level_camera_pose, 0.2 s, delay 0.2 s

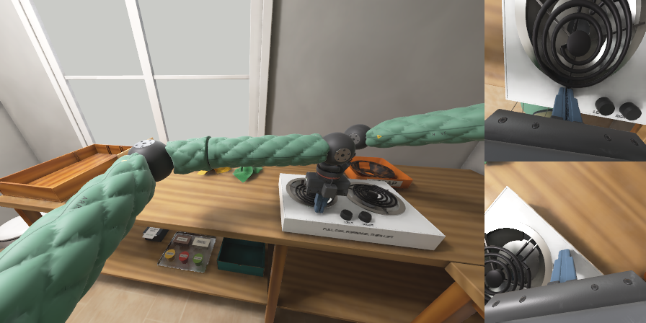R 350 377 593, -25 94 25, 69 -1 72, 0. L 249 376 399, 0 100 0, 99 0 -16, 2. Base. Camera 462, 0 46 89, 100 0 0
R588594398475594525569499572000 L562594350500600500599500484002 B500500500

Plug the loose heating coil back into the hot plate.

R588597398476594524569500572000 L563594355500600500599500484000
